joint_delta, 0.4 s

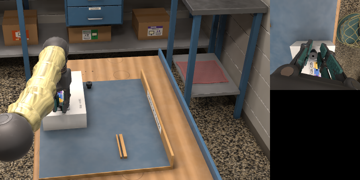R joints 109 56 77 120 -81 -86 -172, 630 -225 136, 2 0 -100, -81 58 -1, 24. Torso joints 605. Camera 259 -1454 1050, 40 73 -55, 89 -46 4

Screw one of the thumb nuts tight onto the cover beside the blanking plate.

R503498497499504494500492 T499
